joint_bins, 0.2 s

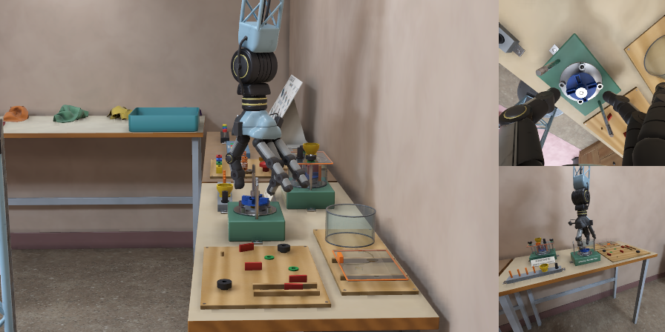R joints 20 73 9 114 51 -12 -7, 531 -100 110, 1 -3 -100, 49 -87 3, 78, tips 0 -52 176, 30 124 157, 0 49 178, -30 125 157. Torso joints 911. Camera 4 -1648 484, 31 93 -20, 95 -31 0

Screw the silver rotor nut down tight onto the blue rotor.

125 128 124 128 110 131 112 128 128 128 128 128 128 128 128 128 128 128 128 128 128
